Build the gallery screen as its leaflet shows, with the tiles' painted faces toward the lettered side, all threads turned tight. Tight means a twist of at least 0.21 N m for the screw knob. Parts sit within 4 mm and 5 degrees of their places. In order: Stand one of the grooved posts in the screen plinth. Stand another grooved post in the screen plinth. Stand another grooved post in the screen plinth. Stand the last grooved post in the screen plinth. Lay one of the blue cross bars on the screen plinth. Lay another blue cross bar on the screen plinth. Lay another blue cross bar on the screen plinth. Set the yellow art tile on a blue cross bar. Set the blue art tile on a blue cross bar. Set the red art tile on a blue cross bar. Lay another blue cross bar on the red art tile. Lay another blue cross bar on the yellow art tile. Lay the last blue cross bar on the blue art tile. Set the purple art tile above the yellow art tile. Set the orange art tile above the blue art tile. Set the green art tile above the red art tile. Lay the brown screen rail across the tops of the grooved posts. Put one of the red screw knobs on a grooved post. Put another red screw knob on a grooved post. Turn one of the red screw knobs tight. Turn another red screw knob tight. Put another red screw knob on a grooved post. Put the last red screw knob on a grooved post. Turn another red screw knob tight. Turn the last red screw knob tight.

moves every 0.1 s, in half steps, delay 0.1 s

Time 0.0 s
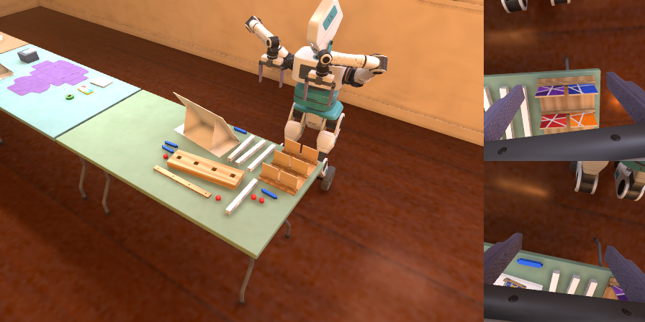C543 R547768722500600500587500451128e520701792 L606758651500600500587500451128e680704658

hold
R500496500 L500496500
R500486500e500486500 L500486500e500486500
R500472500e500470500 L500474500e500472500
R500462500e500460500 L500462500e500462500
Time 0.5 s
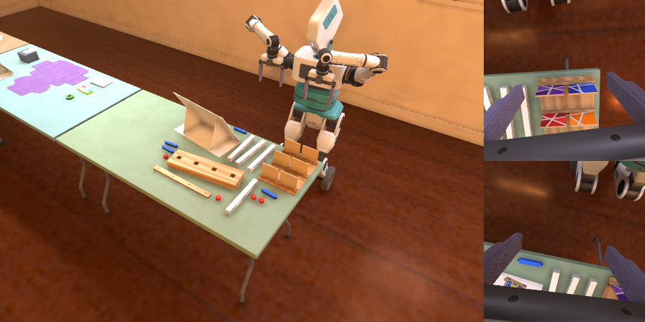C543 R547766722500600500587499451128e520700792 L606756651500600500587500451128e680703658

R500452500e501458501 L500452500e499458501
R500448500e503458500 L500448500e497456503
R500456500e500460500 L500454500e499460501
R500462500e500460500 L500460500e500460500
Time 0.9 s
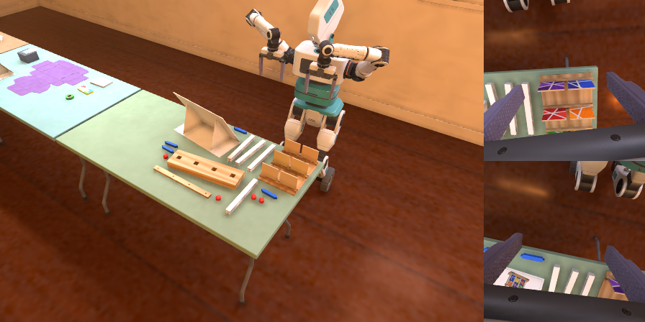C543 R547755722500600500587500451128e520691792 L606745651500600500587500451128e680694659

R500462500e500460500 L500462500e500460500
R500464500e500460500 L500464500e501462499
R500460500e500460500 L500462500e500460500
R500460500e500460500 L500460500e500460500
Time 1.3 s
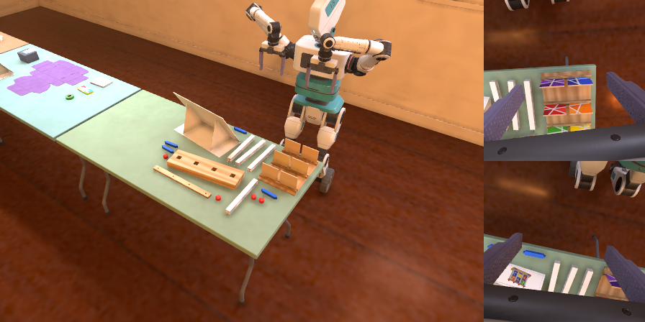C543 R547747722500600500587499451128e520682792 L606737651500600500587500451128e680685659

R500460500e500460500 L500460500e500460500
R500462500e500460500 L500462500e500460500
R500462500e499460499 L500464500e501460499
R500464500e499460499 L500464500e501460499
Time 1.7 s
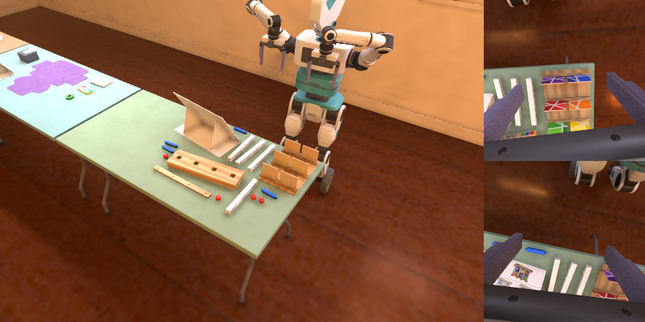C543 R547737722500600500587500451128e520671792 L606727651500600500587500451128e680674659

R500470500e497462500 L500470500e503462497
R500482500e497474500 L500482500e501474499
hold
hold
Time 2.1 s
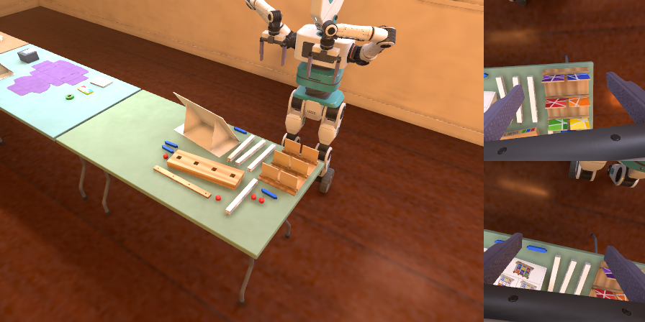C543 R547733722500600500587500451128e520666792 L606722651500600500587500451128e680668658

hold
hold
hold
R490502499 L483490508504498507460
R476508496 L462480518510498518460
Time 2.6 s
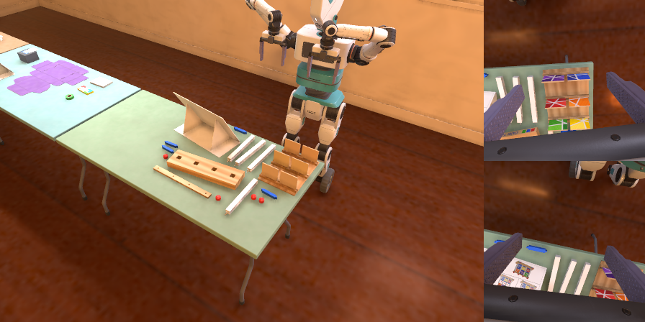C543 R547733722500600500587499451128e520666792 L606722651500600500587500451128e680668658

R453516493 L432468531518496533460
R434524490 L407452542525492545500
R418530486 L395434542528490554460e508514489
R407532483 L395420537530488555460e510514490
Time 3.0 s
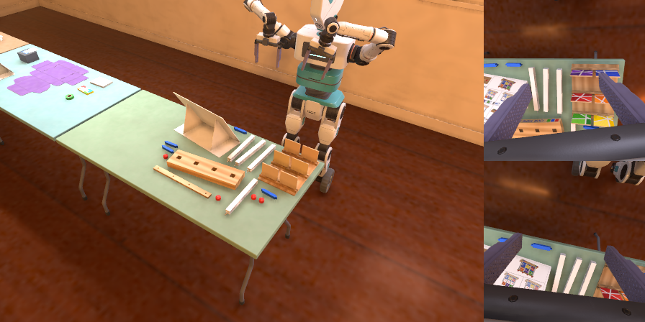C543 R538736720501600500587499451128e516670792 L592715657477597512586526456094e680671656

R404532483 L402408527530486555475e507514490
R402534484 L409398517528484554500
R401534483 L419388507528482551500
R404532483500500503500 L429384494528480551500
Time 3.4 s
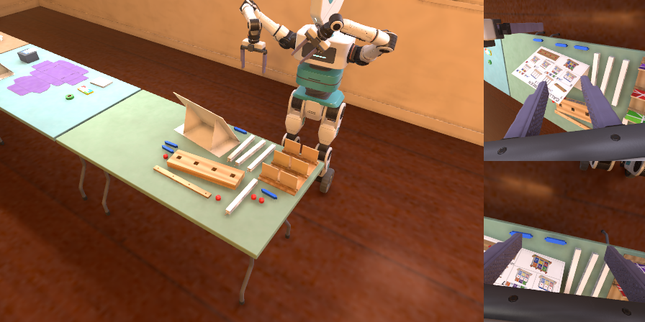C543 R514744716501600500587499451128e510679791 L568693664435571528568570478051e681674654

R412530483 L439380482528478551500e511510492
R426526486 L450378470528476548500e510506496
R448518490 L462378459528474545500e510506496
R467510493 L472380449530472544500e510506496
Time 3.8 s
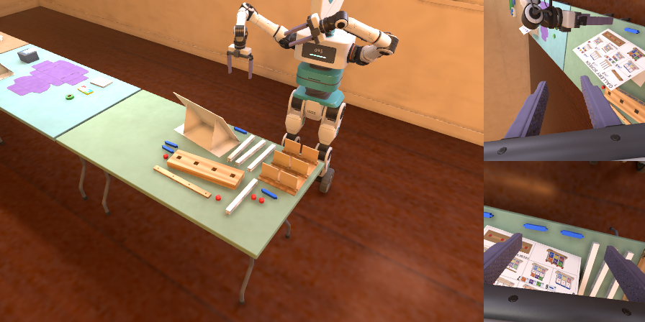C543 R498750713501600500587499451128e507681788 L557669660413541527543590502051e682676653

R484502496 L484384436531472542500e513502499
L496388425530470541500
L507396414531468540500
L516408405531468537500
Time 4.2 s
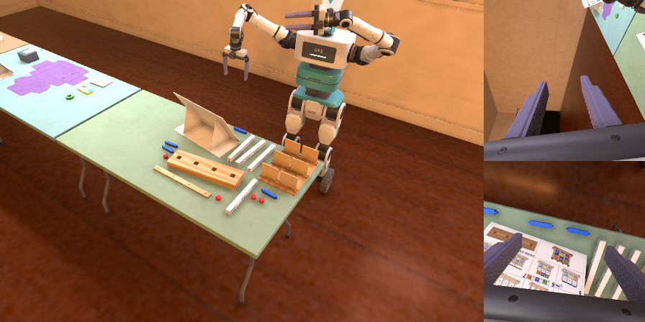C543 R493752713500600500587500451128e507682786 L553641644400502509505595532051e685675653

L527420397533466535500
L535432391535466533500
L544446388535466530500
L551460387535466527500
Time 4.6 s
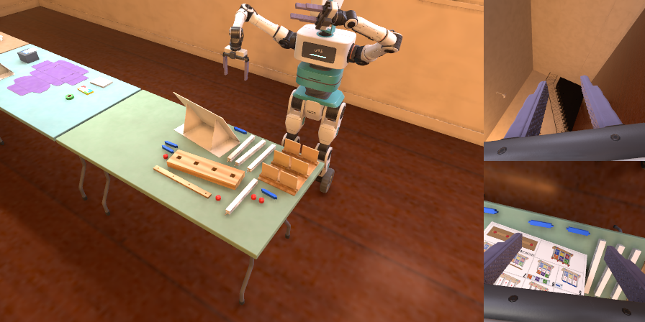C543 R493751713500600500587500451128e507682786 L558626624403481485476583551051e687673655

L558478385537464525500
L564492383537464523500
L569506385538466521500
L568518392538466518500
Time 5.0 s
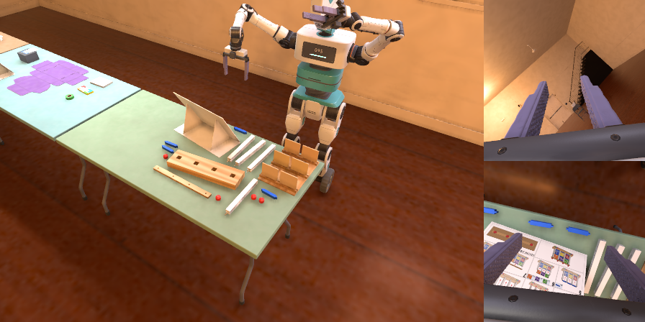C543 R493751713500600500587500451128e507681787 L573620596418471451444556561051e689659668

L558524417531472511500e476464547
L542524443523480508500e487484524
L534528455520484506500e494494508
L531528458518486504500
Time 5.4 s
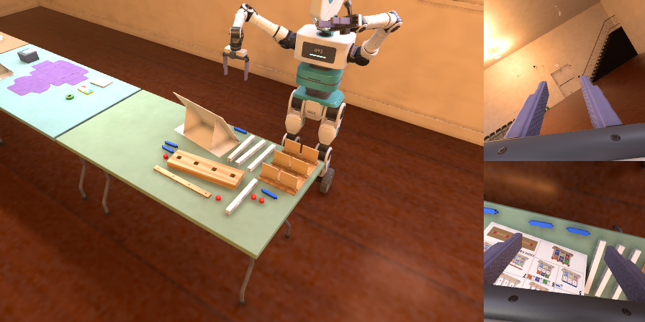C543 R493751713500600500587500451128e507682787 L584625579431476432428537559051e686655674

L537532455520484506500
L542540449524482507500
L549550442530480507500
L559562441534478508500e510516482
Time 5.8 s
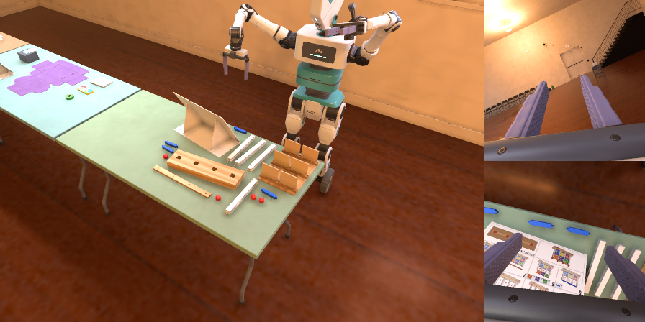C543 R493751713500600500587500451128e507682787 L592631570440484422421526556051e687655673

L566580442538474507500e521528467
L569598448542474506500e527540456
L571604452544474507500e527548450
L568608460545474506500e523552452
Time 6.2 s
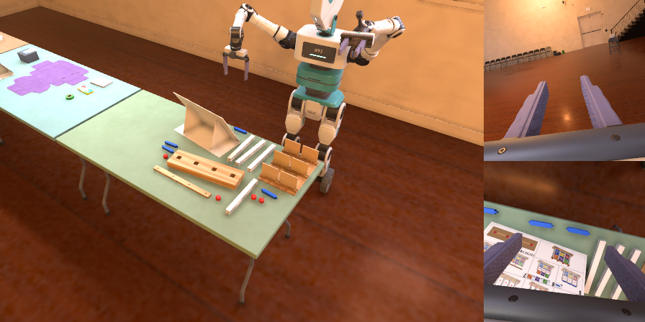C543 R493751713500600500587500451128e507682787 L606648557456505410411507545051e691661667

L568610472544476504500e517550458
L566614484545478503500e514538472
L562618497547478501500e508524483
L558618510547480501500e506516489
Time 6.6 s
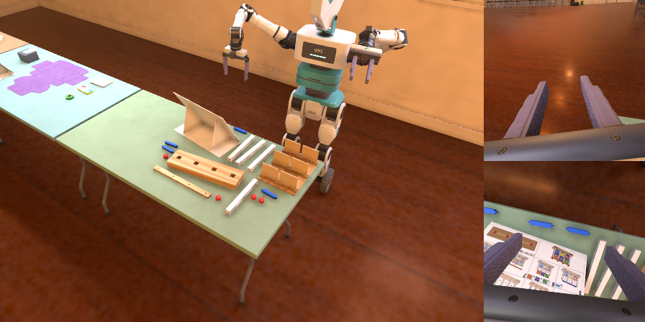C543 R493752713500600500587500451128e507682787 L621673551471535411404491527051e695671658

L558620516548480503500e504516490
L554618525549480501500e503518489
L550616541551482500500e504518487
L548612554552484499500e506518489
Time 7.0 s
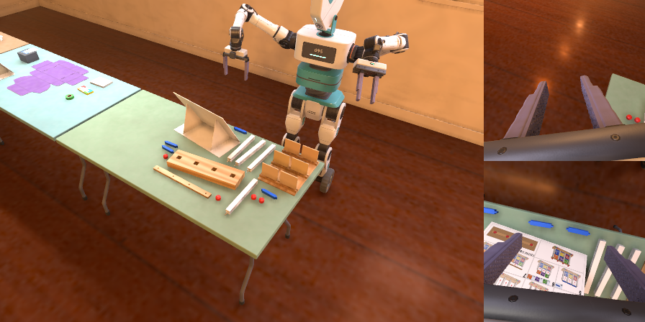C543 R493751713500600500587500451128e507682787 L634699554483565426402483507051e697675655

L545610562554486500500e506520489
L541604572555488501500
L540598582558488501500
L535588595561490501500
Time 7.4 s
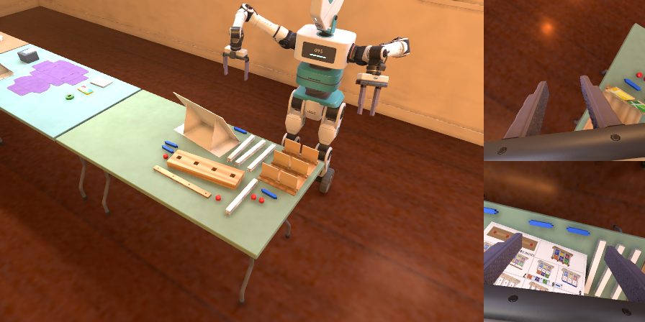C543 R493752713500600500587500451128e507682787 L644724568490589456402483489051e699680653

L531578605562492500500e504526487
L528564613566492501500e504526490
L528552619568494503500e508530489
L526536622568498506500e511532489
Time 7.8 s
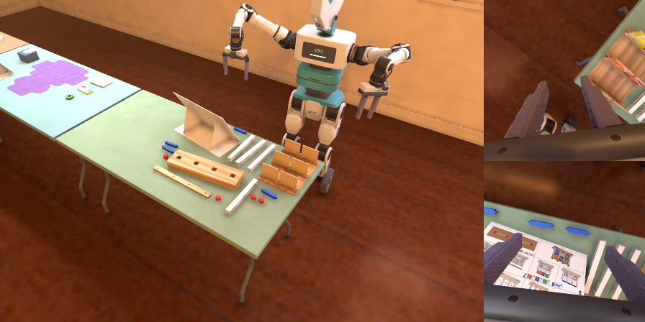C543 R493751713500600500587500451128e507682787 L652742594490599507404492475051e702688650

L523520622569498507500e513536490
L520506599558500507500e511532492
L513500566540500506500e510522496
L506500537523500503500
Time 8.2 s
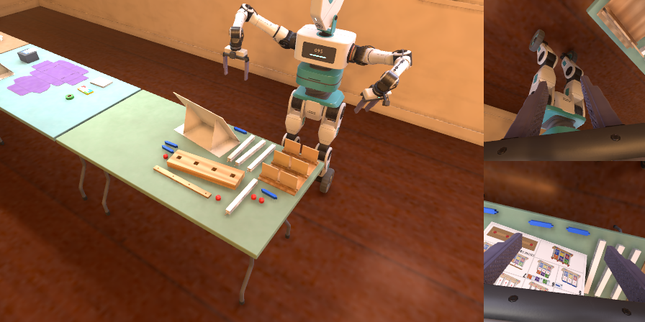C543 R493751713500600500587500451128e507682787 L656746616485587547404498472051e705694648

hold
L500500503
hold
hold
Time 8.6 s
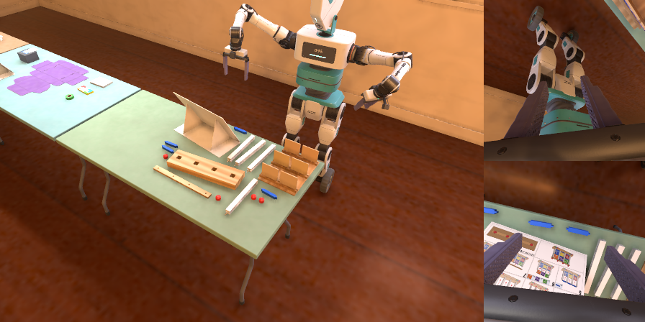C543 R493751713500600500587500451128e507682787 L657746621484582555404500472051e706695648

B500500495
B501500483
B501500466
R497502503 L496500499 B502500451
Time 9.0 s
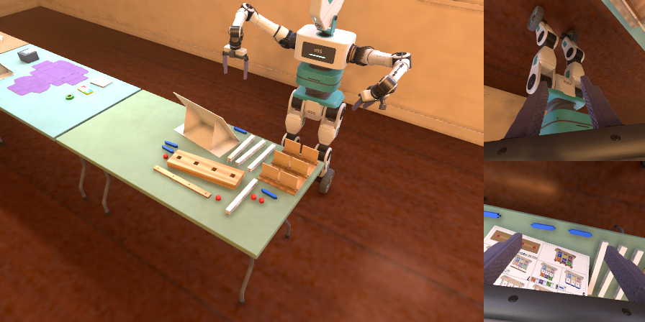C543 R491751720500600500585500447128e509682793 L650746619487582556403500477051e700695644

B502500441
L497500500 B503500435
R502500501 B503500434
B503500437
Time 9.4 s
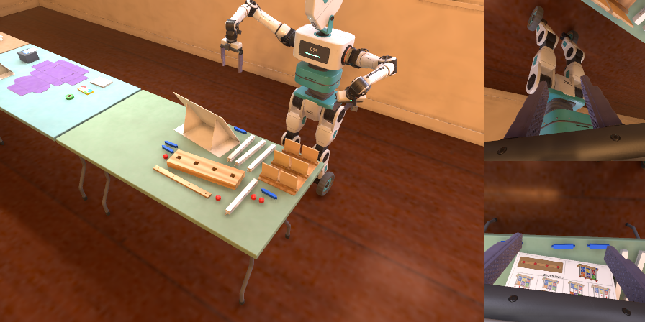C543 R486752744500600500574500433128e514682810 L625746618497582557400500494051e682695635

B502500445
B501500457
B501500473
R501498498 L503500499 B501500488
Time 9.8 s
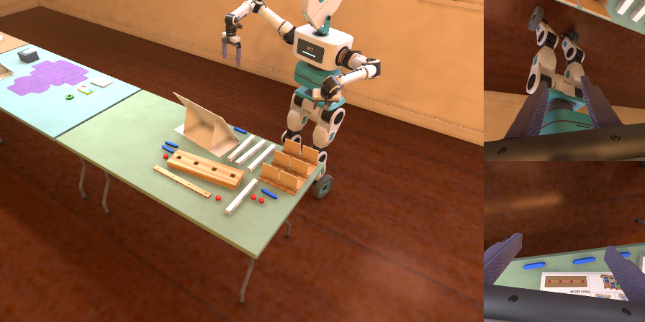C543 R485752766500600500563500422128e525682829 L603746620506582557400500510051e660695628

R500500496 L503500497 B507500491
L503500499 B519499481
R496502498 B532499465
B544498451
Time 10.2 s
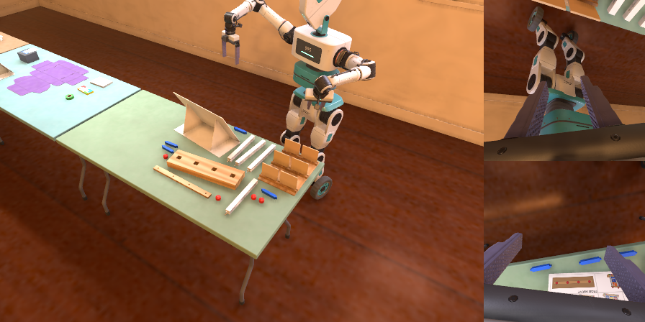C543 R482751770499600500559500419128e525682831 L593746618508582557401499514051e652695624

R497502501 L494502500 B553497441
R499500502 B558497435
L496500501 B560496431
R500502502 B560496431
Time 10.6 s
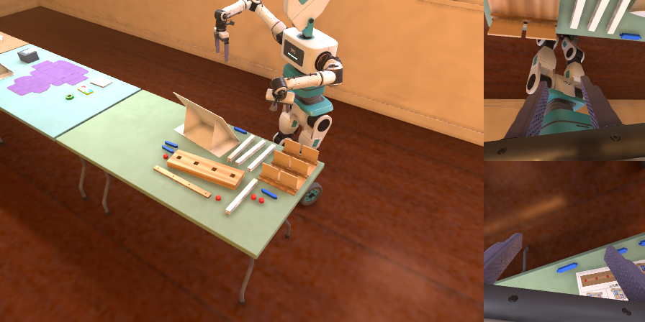C543 R467751784500600500543500410128e521682836 L547746615518582554405500532051e610695611

B558496435
B551497443
B542498453
R502498500 B531499465
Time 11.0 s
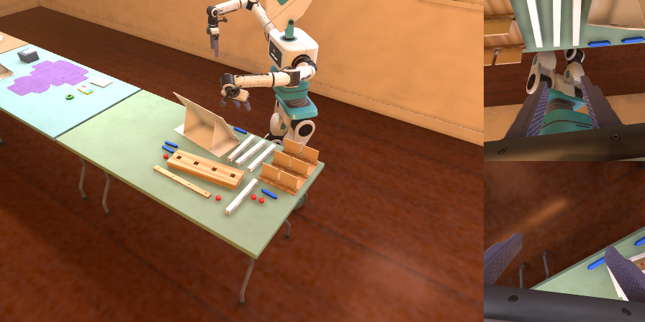C543 R454752803500600500524500403128e518682844 L497746621530582549414500551051e551695604

L506498500 B518500479
R502498498
L506498498
R504496498
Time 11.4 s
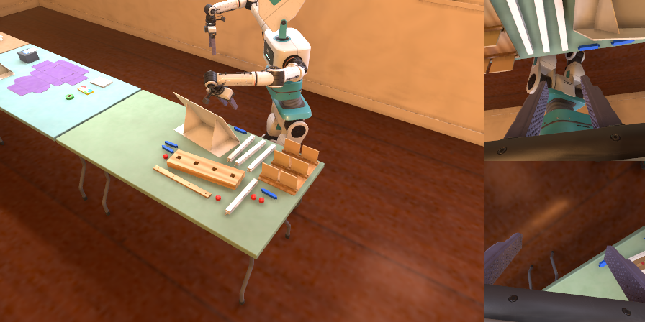C543 R452752807500600500520500402128e517682845 L489746623532582548416500555051e542695604

L500500500
hold
hold
hold
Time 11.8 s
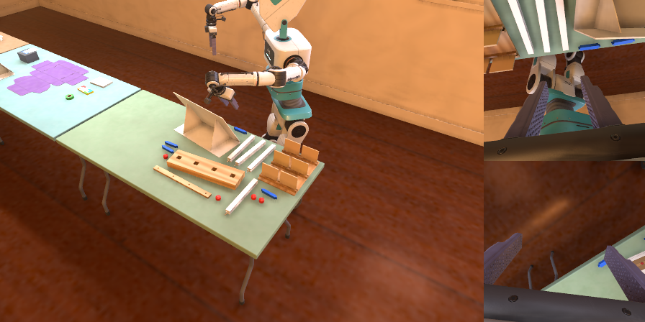C543 R452752806500600500520500402128e517682845 L490746623531582548416500554051e543695604

E504500
E521502
E551504
E585507
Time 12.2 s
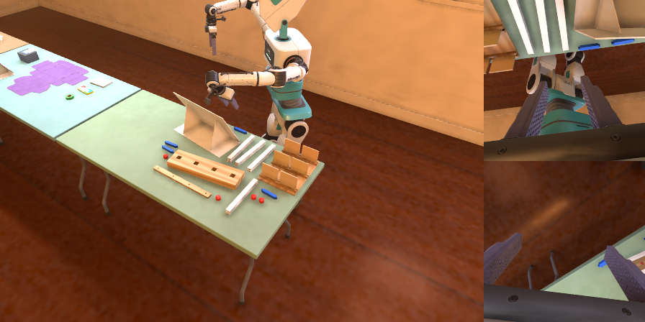C543 R452751806500600500520500402128e517682845 L490746623531582548416500554051e543695604

E614509
E632511
E636511
E627510
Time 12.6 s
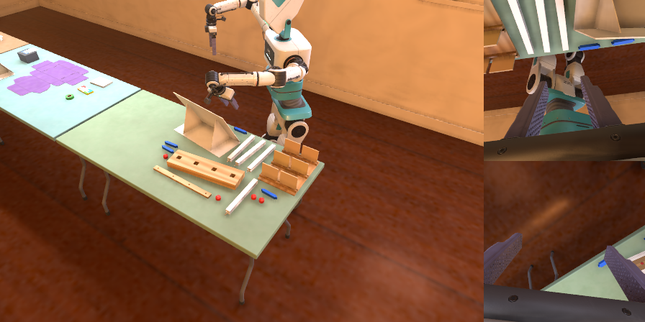C543 R452751806500600500520500402128e517682845 L490746623531582548416500554051e543695604

E605508
E572506
hold
hold
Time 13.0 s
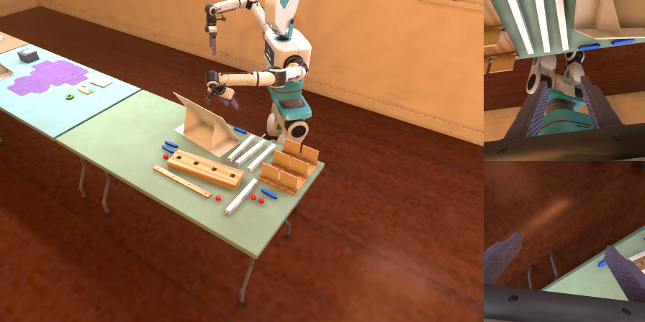C543 R452751806500600500520500402128e517682845 L490746623531582548416500554051e543695604

hold
hold
hold
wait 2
L500510500
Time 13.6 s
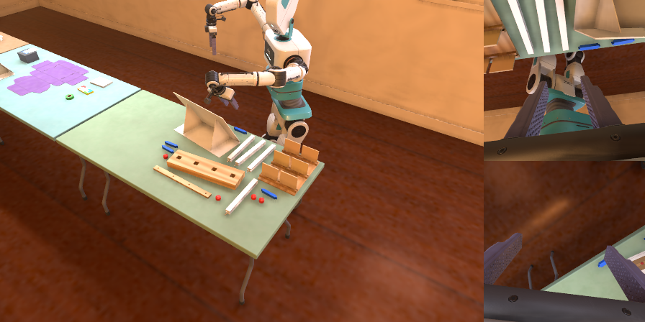C543 R452751806500600500520500402128e517682845 L490746623531582548416500554051e543695604

L500526500
L498548501
L498568501
L497586500e498526494
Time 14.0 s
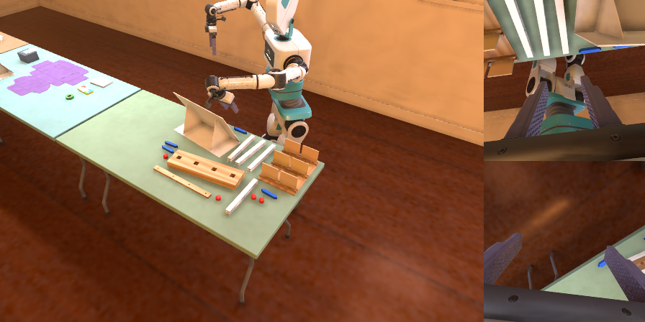C543 R452751806500600500520500402128e517682845 L490754623531582548416500554051e543698603

L497596500e494530495
L498600501e489536496
L498602501
L498602501
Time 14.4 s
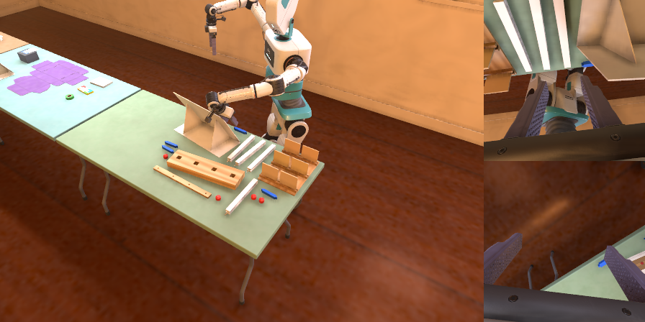C543 R452751806500600500520500402128e517682845 L489775623532582548416500554051e541705602

L496600501
L496600501
L496600501498502501500
L497600500
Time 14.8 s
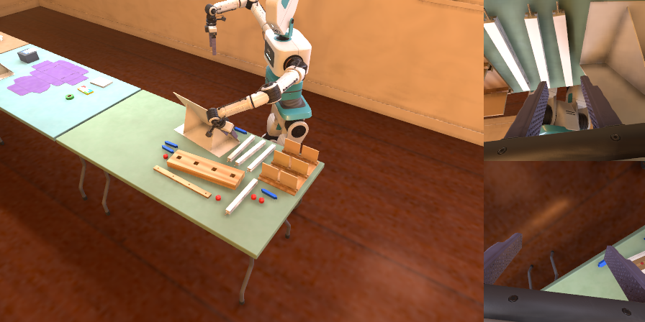C543 R452751806500600500520500402128e517682845 L489798623532582548416500555051e537715603

L497598500
L498590501
L498576501
L497554500
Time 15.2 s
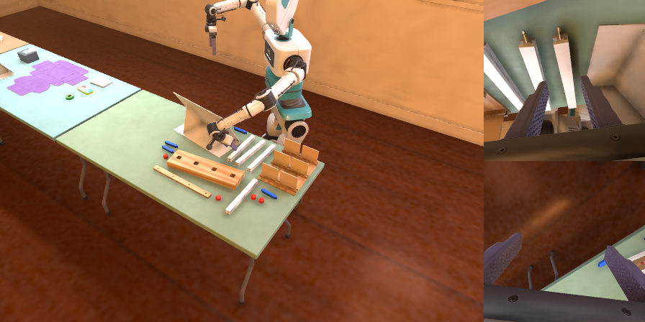C543 R452751806500600500520500402128e517682845 L488820624532582548417500555051e531730608

L498532501
L498514501
hold
hold
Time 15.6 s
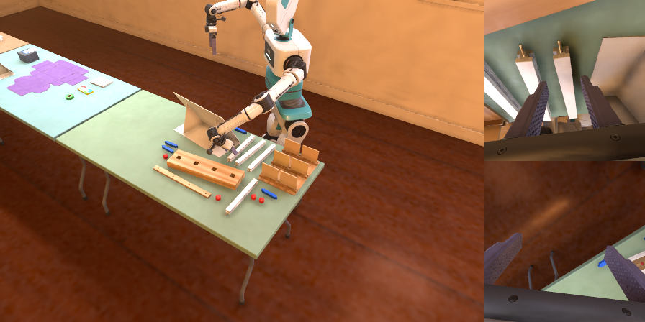C543 R452751806500600500520500402128e517682845 L488825624532582548417500555051e530733609

hold
L505514506
L510530517502500499500
L515542527
L516548528
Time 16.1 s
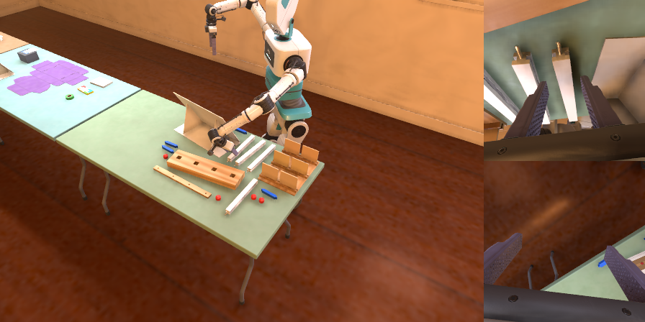C543 R452751806500600500520500402128e517682845 L490830627532582548417500555051e531736610

L515540524
L510528517
L506514508
L502504503
